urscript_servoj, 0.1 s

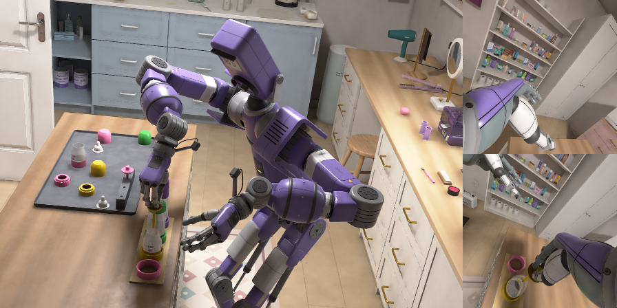R joints 137 9 -104 98 78 -55 61, 489 136 202, 0 0 -100, 81 59 0, 4, tips 16 36 124, 24 55 125, 6 57 125, -10 43 56. L joints -27 80 53 132 24 -52 142, 512 380 258, 81 -41 -42, -44 -90 0, 80, tips 15 1 124, 24 -94 125, 6 -94 125, -10 -41 66. Torso joints 438. Base. Camera 1128 1507 1155, -48 -75 -46, -86 49 10
servoj([2.3920, 0.1640, -1.8231, 1.7124, 1.3534, -0.9602, 1.0658]) # right
rq_move(243) # right
set_thumb([0.016, 0.036, 0.124]) # right
set_index([0.024, 0.055, 0.125]) # right
set_middle([0.006, 0.057, 0.125]) # right
set_ring([-0.010, 0.043, 0.056]) # right
servoj([-0.4779, 1.3877, 0.9253, 2.3083, 0.4248, -0.9067, 2.4855]) # left
rq_move(42) # left
set_thumb([0.015, 0.001, 0.124]) # left
set_index([0.024, -0.094, 0.125]) # left
set_middle([0.006, -0.094, 0.125]) # left
set_ring([-0.010, -0.041, 0.066]) # left
set_torso([0.438])
set_base([0.000, 0.000, 0.0000])

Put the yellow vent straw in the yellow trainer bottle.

servoj([2.3917, 0.1660, -1.8234, 1.7143, 1.3521, -0.9593, 1.0670]) # right
rq_move(255) # right
set_thumb([0.015, 0.050, 0.119]) # right
set_index([0.023, 0.048, 0.122]) # right
set_middle([0.006, 0.048, 0.121]) # right
set_index([0.024, -0.095, 0.126]) # left
set_ring([-0.010, -0.040, 0.066]) # left
set_base([0.000, 0.000, 0.0001])
